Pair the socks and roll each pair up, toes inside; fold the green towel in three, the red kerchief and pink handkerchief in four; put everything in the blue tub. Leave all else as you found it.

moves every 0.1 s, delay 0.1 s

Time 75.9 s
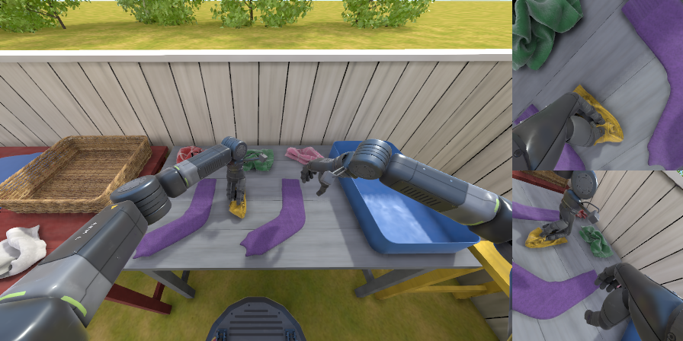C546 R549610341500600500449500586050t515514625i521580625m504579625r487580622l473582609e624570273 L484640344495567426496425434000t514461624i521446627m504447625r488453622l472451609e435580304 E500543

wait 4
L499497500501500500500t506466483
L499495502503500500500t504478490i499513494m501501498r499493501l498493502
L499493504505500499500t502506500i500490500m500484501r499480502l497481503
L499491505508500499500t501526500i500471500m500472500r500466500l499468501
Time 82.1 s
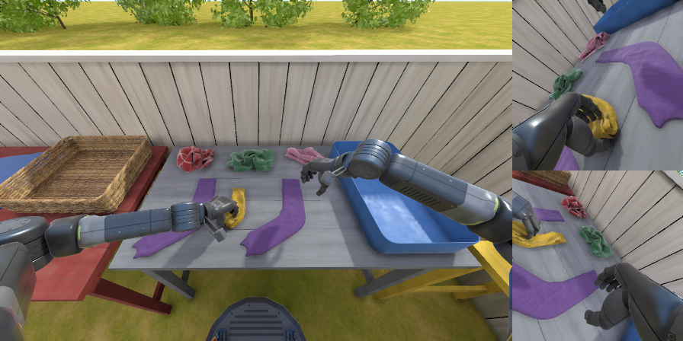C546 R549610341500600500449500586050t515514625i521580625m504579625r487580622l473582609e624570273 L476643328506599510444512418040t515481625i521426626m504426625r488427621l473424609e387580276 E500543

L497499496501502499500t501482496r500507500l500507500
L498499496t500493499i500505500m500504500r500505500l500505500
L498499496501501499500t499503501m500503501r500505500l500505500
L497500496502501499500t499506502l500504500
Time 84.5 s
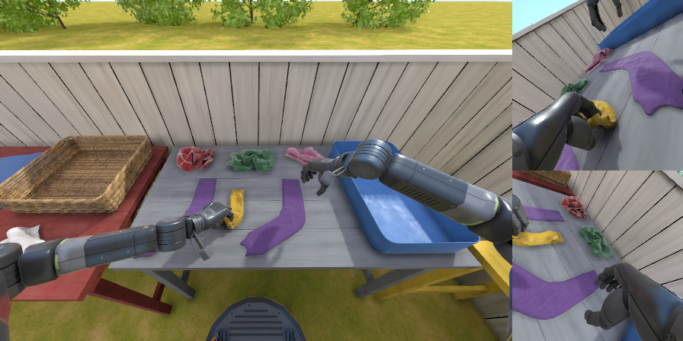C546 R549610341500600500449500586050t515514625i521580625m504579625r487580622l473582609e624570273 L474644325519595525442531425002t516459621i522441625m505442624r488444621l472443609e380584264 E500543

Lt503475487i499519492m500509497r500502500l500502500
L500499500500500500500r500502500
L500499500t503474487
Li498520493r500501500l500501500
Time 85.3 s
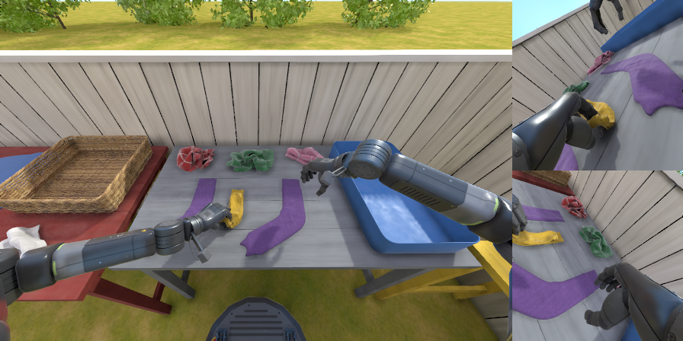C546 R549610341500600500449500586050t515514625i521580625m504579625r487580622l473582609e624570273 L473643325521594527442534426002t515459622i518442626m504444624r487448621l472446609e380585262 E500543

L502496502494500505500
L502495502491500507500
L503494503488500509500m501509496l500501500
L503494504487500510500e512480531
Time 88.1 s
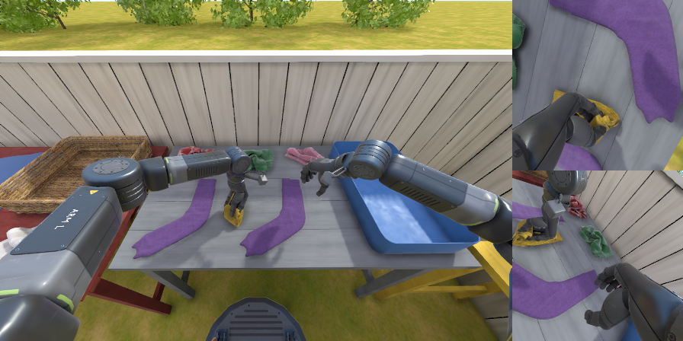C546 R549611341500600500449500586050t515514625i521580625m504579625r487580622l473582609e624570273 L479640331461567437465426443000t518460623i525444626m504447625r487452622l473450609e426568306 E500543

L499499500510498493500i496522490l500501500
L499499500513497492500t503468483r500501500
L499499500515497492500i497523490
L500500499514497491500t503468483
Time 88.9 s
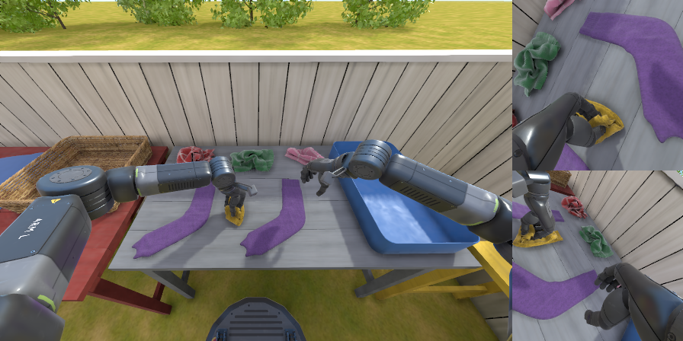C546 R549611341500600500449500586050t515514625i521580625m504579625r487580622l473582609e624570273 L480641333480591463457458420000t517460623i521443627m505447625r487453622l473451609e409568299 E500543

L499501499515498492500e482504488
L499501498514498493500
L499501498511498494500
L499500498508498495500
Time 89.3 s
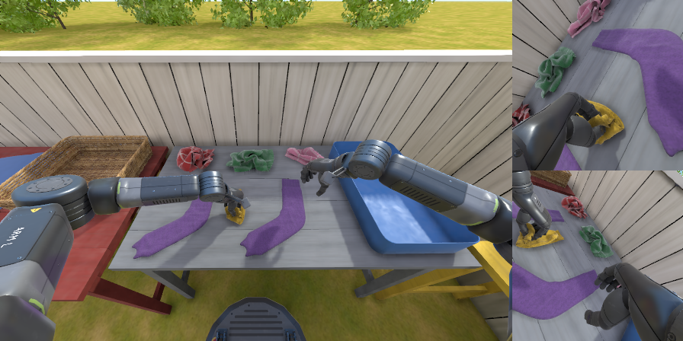C546 R549611341500600500450500586050t515514625i521580625m504579625r487580622l473582609e624570273 L480642334490598481456479413000t517459623i521442627m504447625r487453622l473451609e401570294 E500543

hold
hold
hold
hold
hold
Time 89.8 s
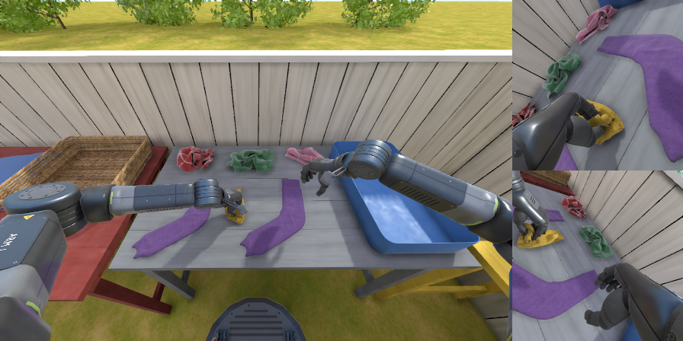C546 R549611341500600500450500586050t515514625i521580625m504579625r487580622l473582609e624570273 L480642334496599490457489411000t517459623i521442627m504447625r487453622l473451609e399572291 E500543

L499500500501500500500
hold
hold
L500499499
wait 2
L501500501502500499500t502469484m501509495
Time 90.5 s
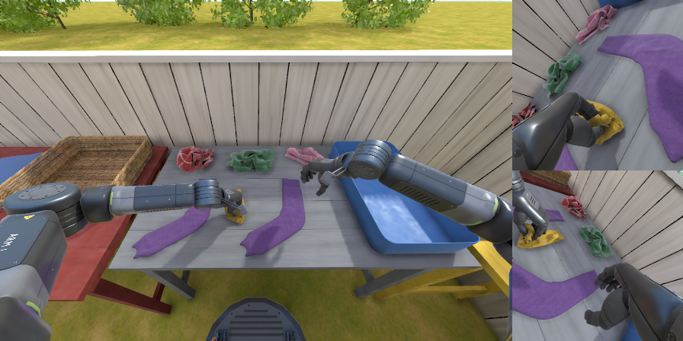C546 R549611341500600500449500586050t515514625i521580625m504579625r487580622l473582609e624570273 L480642334496599491457490410000t517459623i521442627m504447625r487453622l473451609e399572291 E500543

L503500502504499499500t501483492i499513494m500500498r499492501l498493501
L502500501504498498500t499507500i500494499m500486500r499478501l497481502
L501499501504498498500t498523501i500482498m500480500r500474501l499474500
L500499502504498498500t498527502i500481499r500482500
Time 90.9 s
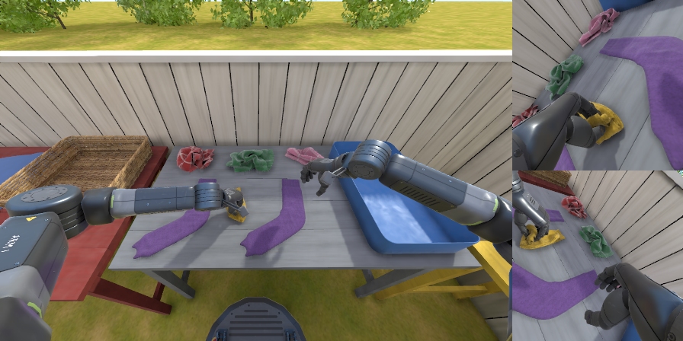C546 R549611341500600500449500586050t515514625i521580625m504579625r487580622l473582609e624570273 L481642335498600495458494409006t517461623i521439626m504439625r486439623l470439611e399574291 E500543

L501499502505498498500t498526501i500485499m500487500r501491499
L501498501505498498500t499511500i500495500m500494500r501494499l502494499
L500498501504498498500t500501500
L500498502504498498500t501496500l501497500
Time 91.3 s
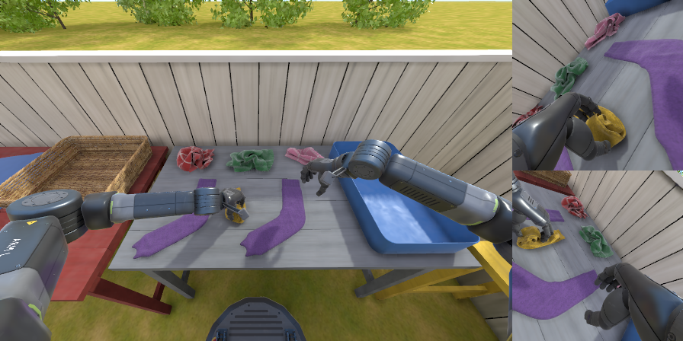C546 R549611341500600500449500586050t515514625i521580625m504579625r487580622l473582609e624570273 L482642336500600501460501408050t514487624i521422625m504424625r487426622l472424609e398576290 E500543

L500498502504498498500i500501500r500499500
L500498502503499499500t500498500
L500499502502498499500
L501499502
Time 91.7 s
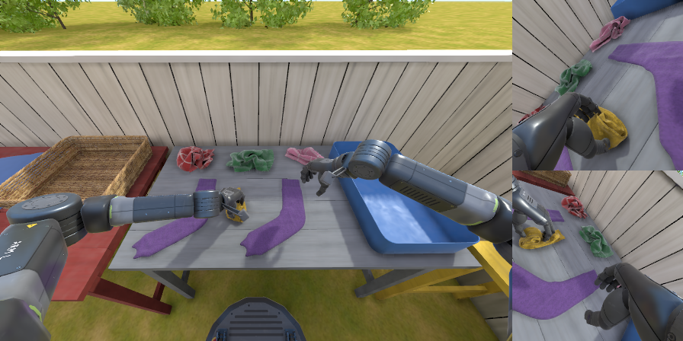C546 R549611341500600500449500586050t515514625i521580625m504579625r487580622l473582609e624570273 L482642338502600506463506407046t515484624i521423625m504423625r488423622l473421609e398577289 E500543

L501499502501498500500
L500499502
L500499502500498500500
hold
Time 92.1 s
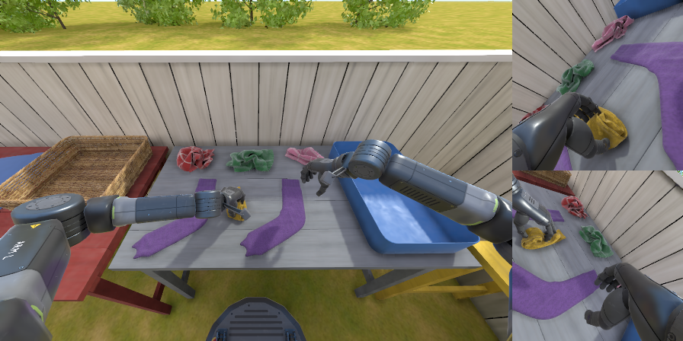C546 R549611341500600500450500586050t515514625i521580625m504579625r487580622l473582609e624570273 L482642339502600507465507407046t515483624i521423625m504423625r488423622l473421609e398578289 E500543

hold
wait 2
L500497500502500500500
L499495501504499499500
L499494502506498497500
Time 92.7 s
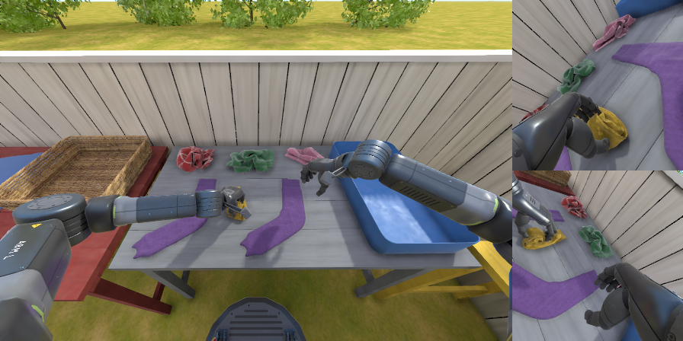C546 R549611341500600500449500586050t515514625i521580625m504579625r487580622l473582609e624570273 L483642339502600507466507406046t515483624i521423625m504423625r488423622l473421609e399578289 E500543

L499493503508497497500e497504496
L499493503509496497500e498504497
L500494504508496498500e500506497
L500494505508496498500e501507497
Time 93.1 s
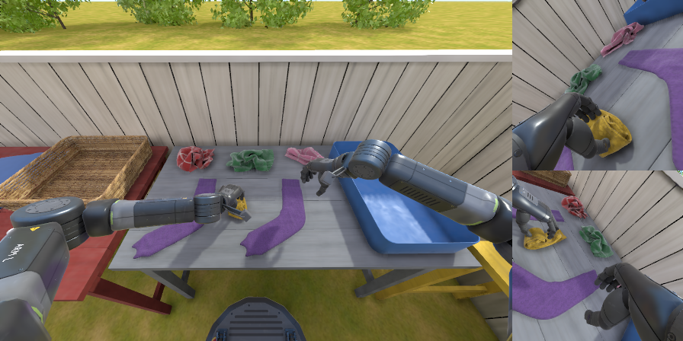C546 R549611341500600500449500586050t515514625i521580625m504579625r487580622l473582609e624570273 L483639341505598518471519406045t515483624i521423625m504423625r488423622l473421609e398580288 E500543

L501494506508496498500
L501497506506496498500
L501497507505497498500
L501498508503497499500
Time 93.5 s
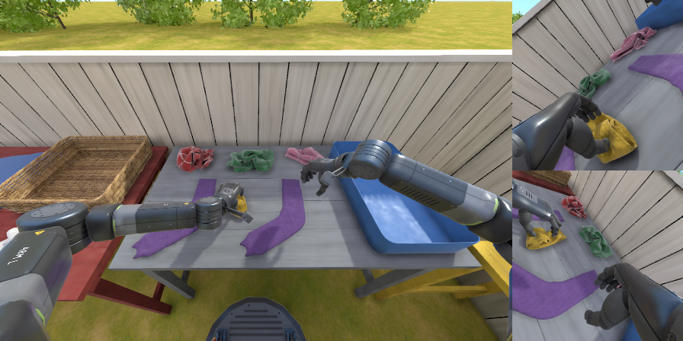C546 R549611341500600500449500586050t515514625i521580625m504579625r487580622l473582609e624570273 L483637344507596529477529407045t515483624i521423625m504423625r488423622l473421609e398583287 E500543

L500499508502497500500
L501499508502497500500
L501499507502497499500
L500499506501497499500
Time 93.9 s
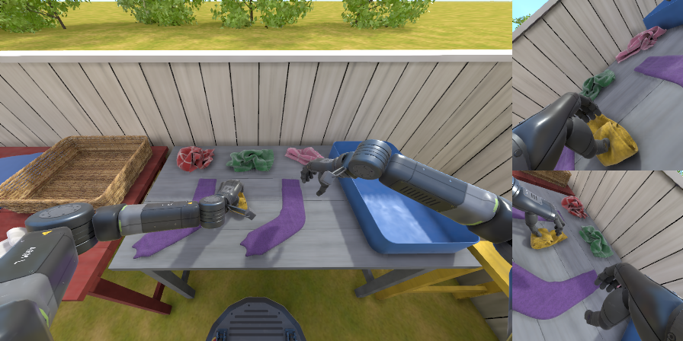C546 R549611341500600500450500586050t515514625i521580625m504579625r487580622l473582609e624570273 L483637348506595532480533408045t515483624i521423625m504423625r488423622l473421609e400584287 E500543

L500499504501498500500
L500498502
hold
hold
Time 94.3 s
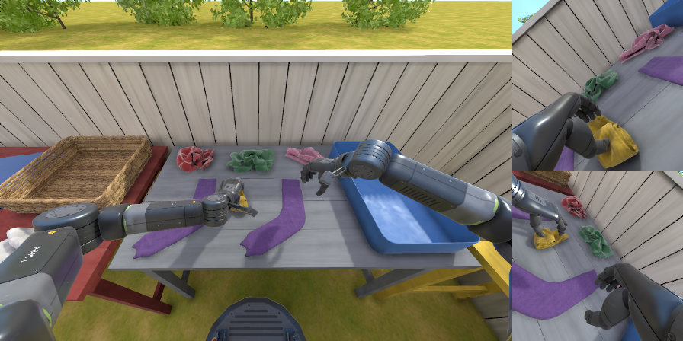C546 R549611341500600500450500586050t515514625i521580625m504579625r487580622l473582609e624570273 L484637350506594534484534407045t515483624i521423625m504423625r488423622l473421609e402585288 E500543

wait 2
Li500499500
L500497499499500500500t500506500i500494500m500494500r500494500l500494500
L500495499498500500500t500512500i500488500m500488500r500488500l500491500
L500492500496500500500t500516500i500484500m500484500r500484500l500488498
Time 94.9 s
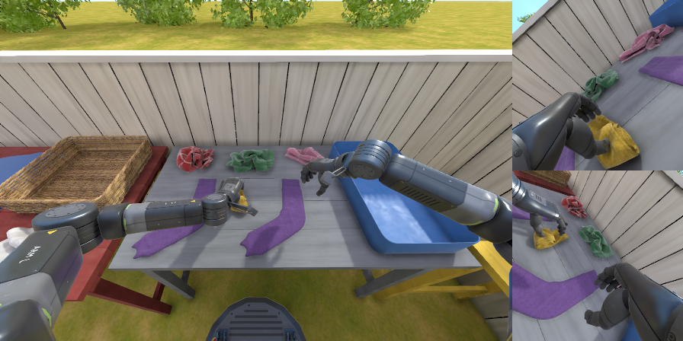C546 R549611341500600500449500586050t515514625i521580625m504579625r487580622l473582609e624570273 L484636350505594533484533407051t515486624i521420625m504420625r488420622l472417610e402585288 E500543

L499491500494500501500t500514500i500486500m500486500r500486500l501491498
L498492497492499501500l500493498
L499496494492498501500l500495498
L499498491493498501500
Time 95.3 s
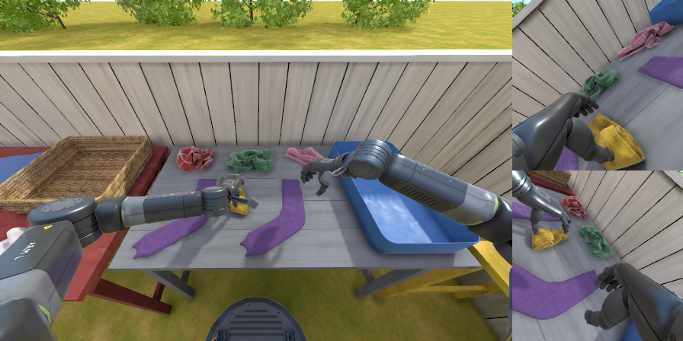C546 R549611341500600500449500586050t515514625i521580625m504579625r487580622l473582609e624570273 L483634350504597524485524404083t515502625i521404626m504404625r488404622l473405607e402582290 E500543

L498499490494499501500
L498498490495499501500e499494503
L498499491496499501500l499497499
L499499492497499501500
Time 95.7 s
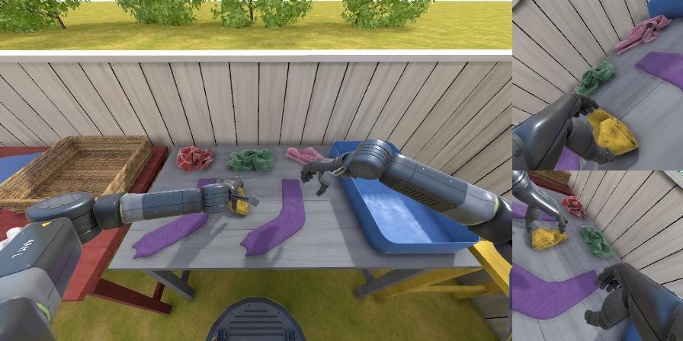C546 R549610341500600500449500586050t515514625i521580625m504579625r487580622l473582609e624570273 L483633346503599516486516402084t515502625i521404626m504404625r488403622l473405607e402580291 E500543

L499499494
L499499496
hold
L499499499
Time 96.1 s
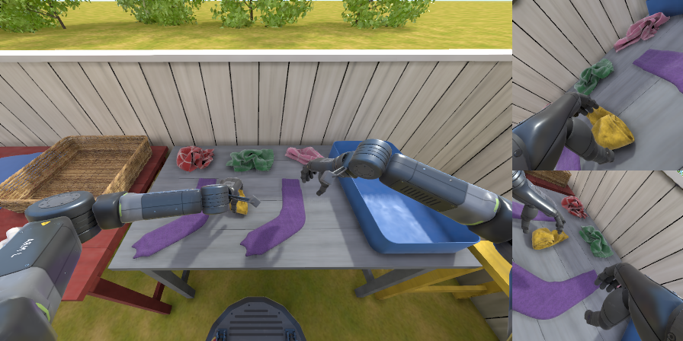C546 R549610341500600500450500586050t515514625i521580625m504579625r487580622l473582609e624570273 L483633343502599514487514402084t515502625i521404626m504404625r488403622l472403606e402579291 E500543

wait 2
L500502499499499500500
L500505499499498500500
L500510499498497500500
L500512499498496500500
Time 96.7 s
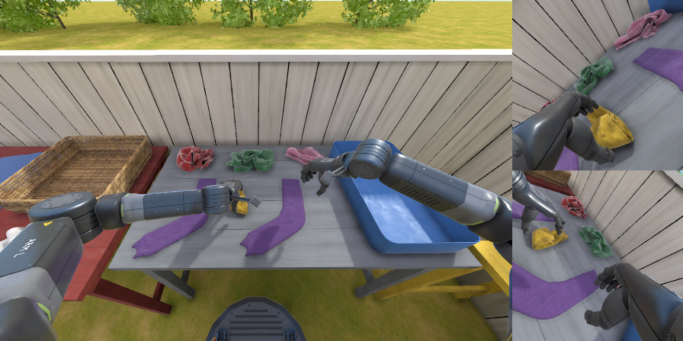C546 R549610341500600500449500586050t515514625i521580625m504579625r487580622l473582609e624570273 L483635344501599513488513402084t515502625i521404626m504404625r488403622l472402606e403580291 E500543

L500514499498495500500
L500513500498495500500
L500511500498496500500
L500507499499497500500
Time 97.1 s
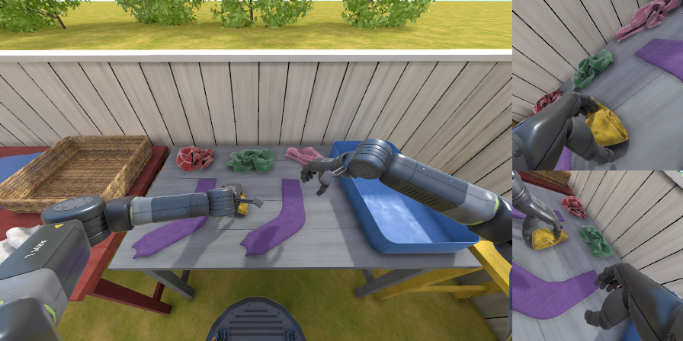C546 R549610341500600500449500586050t515514625i521580625m504579625r487580622l473582609e624570273 L483641344501600509495509401084t515502625i521404626m504404625r488403622l472402606e405583291 E500543

L500503499
hold
hold
L499500498t500498500i500502500m500503500r500502500l500502501
L499500497t500492500i500508500m500508500r500507500l500507503
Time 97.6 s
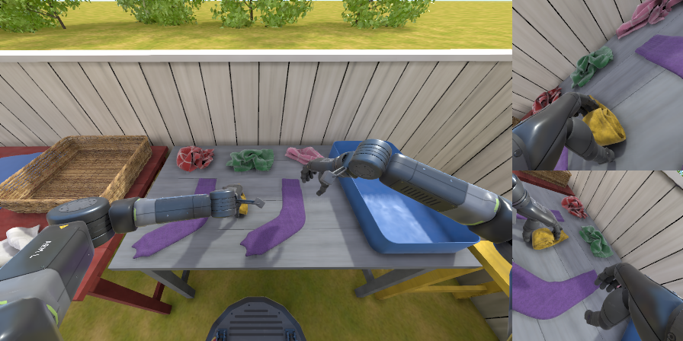C546 R549610341500600500449500586050t515514625i521580625m504579625r487580622l473582609e624570273 L483643344500600509497509400084t515502625i521404626m504404625r488403622l472402606e407585291 E500543

Lt500489500i500511500m500512500r500511500l501511503
L499499497501500500500t500489500i500511500m500512500r500511500l501511502
L499499497t500489500i500511500m500512500r500511500l500511501
L499499497501500500500t500490500i500512500m500512500r500512500l500511500
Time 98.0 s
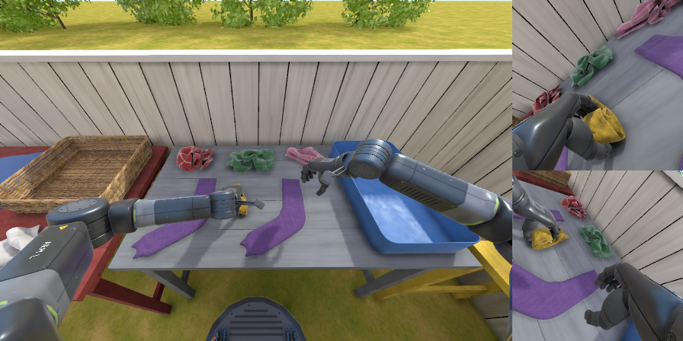C546 R549610341500600500450500586050t515514625i521580625m504579625r487580622l473582609e624570273 L483643343500600509497509400060t515491625i521416626m504417625r488415622l473415609e406585291 E500543

L499499497502500500500t500490500i500506500m500505500r500506500l500504500
L500499497t500498500i500505500m500504500r500505500l500504500
L500499497502500500500t500497500r500503500
L500499497t500496499i500504499r500506500l500505500
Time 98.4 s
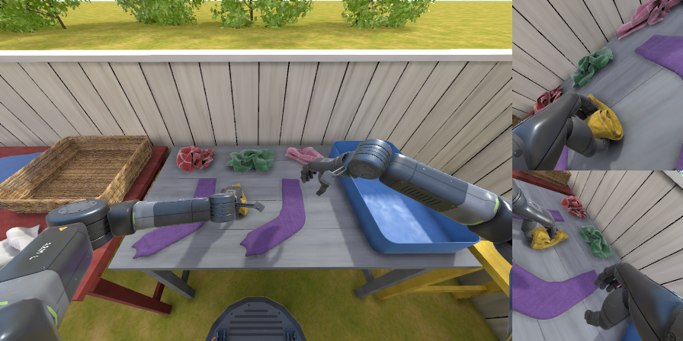C546 R549610341500600500449500586050t515514625i521580625m504579625r487580622l473582609e624570273 L483643342500599511497511401043t515482625i521425626m504425625r488424622l473423609e406585291 E500543

L500499497502500500500t501482496i500510498m500505498r500507500l500506500e499498500
L500499497502500499500t502476494i499514497m500508498r500506500l500506500
L500499497503500499500t501484497i500509499m500506499r500505500l500505500
L499500497t500497500m500504500r500505500l500505500
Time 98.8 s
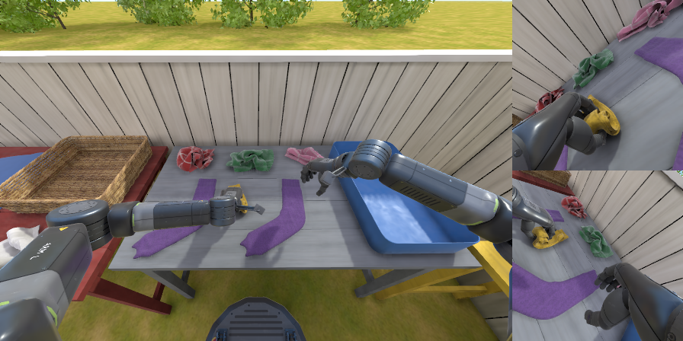C546 R549611341500600500450500586050t515514625i521580625m504579625r487580622l473582609e624570273 L483643341501599514497514401015t516464621i521436623m504432624r488431622l472429609e406586290 E500543

L499499497502500500500t499504502m500503501r500506500l500506500
L499499497503500500500t499505502i500500501
Lt500505502r500504500l500504500
L500499498502500500500m500501500r500503500l500503500
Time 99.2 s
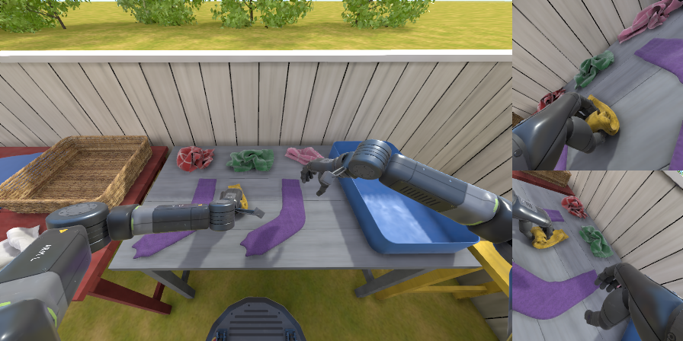C546 R549611341500600500449500586050t515514625i521580625m504579625r487580622l473582609e624570273 L483643341501598518497518402016t515467623i521437624m504435625r488437622l472436609e405587290 E500543

Lm500501500r500503500l500503500
Lt500501500
Lt499501500
Lt499501500r500501499l500501500
L499499500499500500500t500501500
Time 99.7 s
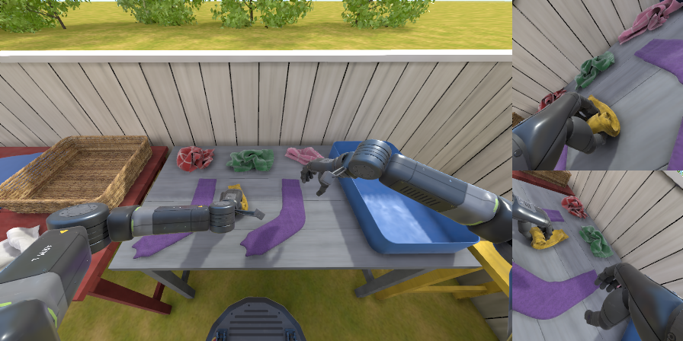C546 R549611341500600500449500586050t515514625i521580625m504579625r487580622l473582609e624570273 L483643340501598519497519402019t515470624i521437625m504436625r488441622l472439609e405587289 E500543

L499499500497499500500
L499498501494499500500t500501500
L499497503489498500500
L499497504486497500500
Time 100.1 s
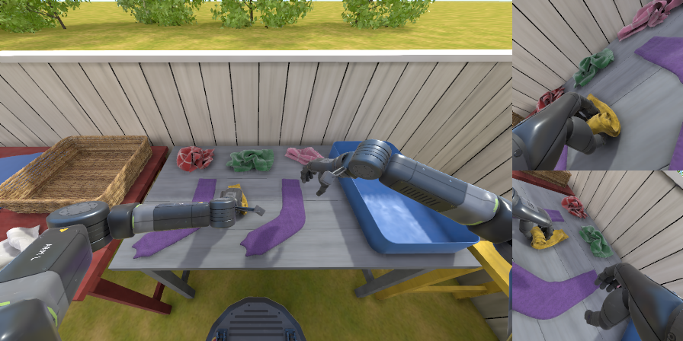C546 R549611341500600500449500586050t515514625i521580625m504579625r487580622l473582609e624570273 L483643341500599512498512401021t515472624i521437625m504436625r488441621l472440609e406586290 E500543

L499496504485496500500
L498497504484496500500
L498496505485496500500e508490510
L498497505485496499500e509490510
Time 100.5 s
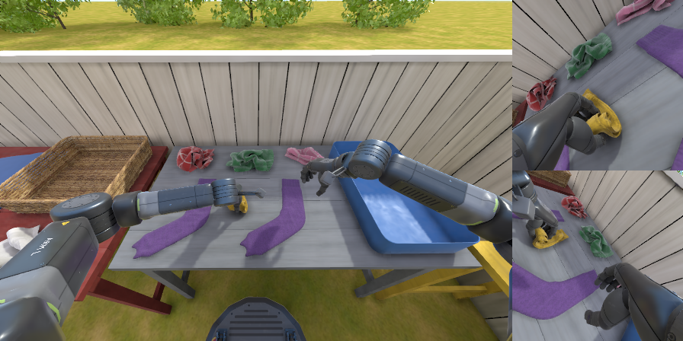C546 R549611341500600500450500586050t515514625i521580625m504579625r487580622l473582609e624570273 L483642342500599490504490401021t515472624i521437625m504436625r488441621l472440609e409583293 E500543

L498497505484497499500
L498497504484497499500
L498497505485497499500
L498498505485497498500
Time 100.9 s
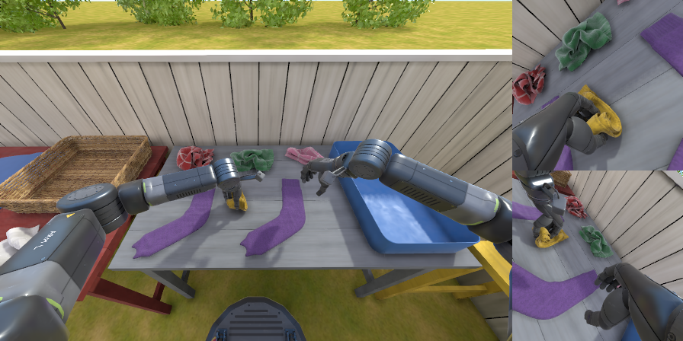C546 R549610341500600500449500586050t515514625i521580625m504579625r487580622l473582609e624570273 L482641343503595467508467406021t515472624i521437625m504436625r488441621l472440609e412580297 E500543

L498498506485497498500
L498498505485497499500
L498497504488498499500
L498498503491498499500
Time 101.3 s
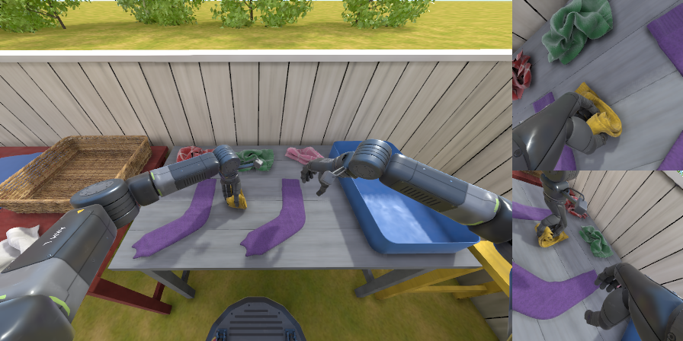C546 R549610341500600500449500586050t515514625i521580625m504579625r487580622l473582609e624570273 L482640345507585448511447416021t515472624i521437625m504436625r488441621l472440609e418579300 E500543

hold
hold
hold
L499499500501500500500
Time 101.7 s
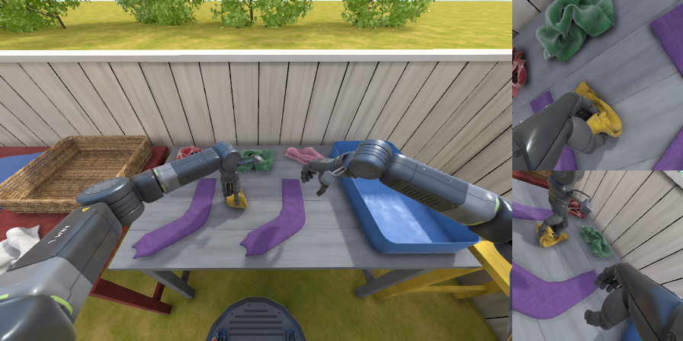C546 R549610341500600500449500586050t515514625i521580625m504579625r487580622l473582609e624570273 L482640345508582443512442419021t515472624i521437625m504436625r488441621l472440609e420579301 E500543

L499497503506500501500t500502501i500498501m500499501r500498501l500498500
L498496507512499502500t500506501i500493501m500494501r500491501l500491500
L497495509515499502500t500510500i500489500m500489500r500484500l500487500
L497496509515499502500t500509500i500489500m500489500r500488500l501487500
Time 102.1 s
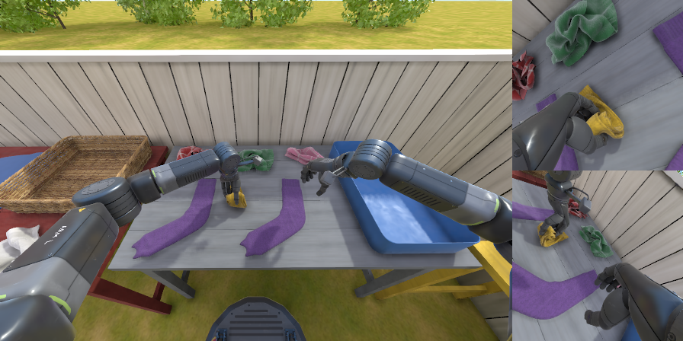C546 R549610341500600500450500586050t515514625i521580625m504579625r487580622l473582609e624570273 L481640348507588453513452413028t515475625i521432626m504433626r488436622l472434610e419578300 E500543

L497496508515499502500r500490500l500489500
L498496508515499502500r500495500e492497498
L498496508515499502500e493497498
L497496508515499502500
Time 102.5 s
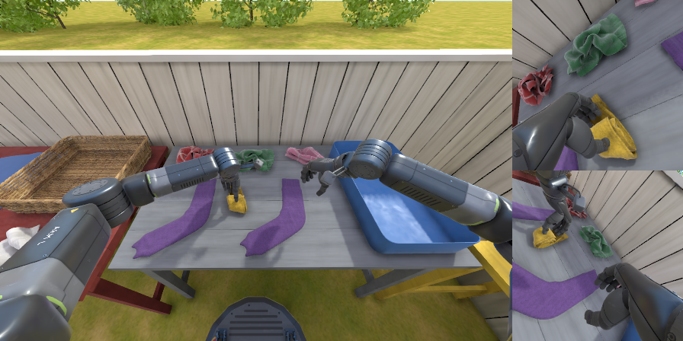C546 R549610341500600500450500586050t515514625i521580625m504579625r487580622l473582609e624570273 L480638353504596473516472405044t515483624i521423626m504424625r488423622l472421610e415577299 E500543

L497496507515499502500
L497496506514499502500
L498496505515499503500
L498496504515499503500
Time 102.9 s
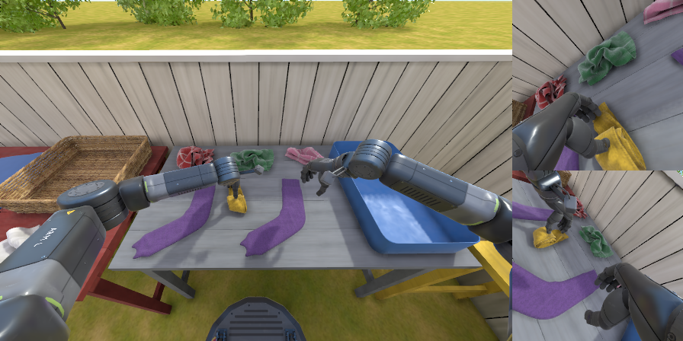C546 R549610341500600500449500586050t515514625i521580625m504579625r487580622l473582609e624570273 L479637357501600494518494402045t515483624i521423626m504424625r488423622l472421610e413578298 E500543

L498497503514499502500
L498496504515499502500
L498497504515499503500e500503499
L498498504514499503500
